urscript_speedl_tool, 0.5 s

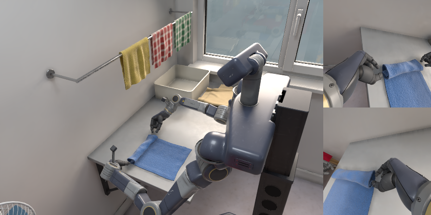R -111 1007 1243, -24 57 -79, -83 31 47, 6, tips 15 31 124, 16 62 126, 6 43 74, -10 41 66, -21 39 60. L -262 1008 983, 58 57 59, 81 -31 -50, 6, tips 15 -32 124, 15 -62 125, 6 -43 74, -10 -40 66, -21 -39 59. Base. Camera 1808, -4 56 83, 100 7 0

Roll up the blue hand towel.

speedl(in_tool([-0.008, -0.005, -0.038, 0.00, 0.00, 0.00]), a=5) # right
rq_move(239) # right
set_thumb([0.000, 0.000, 0.000]) # right
set_index([0.000, 0.000, 0.000]) # right
set_middle([0.000, 0.000, 0.000]) # right
set_ring([0.000, 0.000, 0.000]) # right
set_little([0.000, 0.000, 0.000]) # right
speedl(in_tool([-0.007, 0.005, -0.035, 0.00, 0.00, 0.00]), a=5) # left
rq_move(239) # left
set_thumb([0.000, 0.000, 0.000]) # left
set_index([0.000, 0.000, 0.000]) # left
set_middle([0.000, 0.000, 0.000]) # left
set_ring([0.000, 0.000, 0.000]) # left
set_little([0.000, 0.000, 0.000]) # left
set_base([0.000, 0.000, 0.000])
